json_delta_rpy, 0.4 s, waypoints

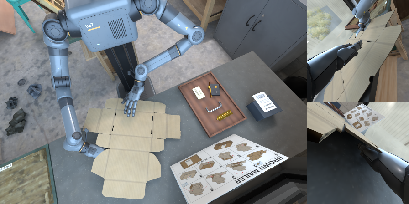R 622 -247 768, 20 22 -96, 61 73 29, 28, tips 58 103 74, 33 143 96, 6 152 102, -22 144 97. L 398 3 857, 25 -10 -96, -72 65 -26, 32, tips 69 -94 79, 33 -138 102, 6 -147 107, -21 -133 107. Base. Camera 770 68 1690, -38 5 -92, 30 95 -7

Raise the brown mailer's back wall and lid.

{"right": {"position": {"x": 0.0, "y": 0.0, "z": 0.2}, "thumb": {"thumb_x": 0.3, "thumb_y": -0.4, "thumb_z": 0.0}, "index": {"index_x": -0.1, "index_y": 0.0, "index_z": 0.1}, "middle": {"middle_x": 0.0, "middle_y": 0.2, "middle_z": -0.2}, "ring": {"ring_x": -0.2, "ring_y": 0.0, "ring_z": 0.0}}, "left": {"position": {"x": 2.5, "y": -8.2, "z": -18.1}, "grip": 0.30, "thumb": {"thumb_x": -11.3, "thumb_y": -9.4, "thumb_z": -5.4}, "index": {"index_x": 0.6, "index_y": -4.7, "index_z": -5.4}, "middle": {"middle_x": 0.0, "middle_y": -6.0, "middle_z": -6.0}, "ring": {"ring_x": -1.4, "ring_y": -10.6, "ring_z": -10.1}}}
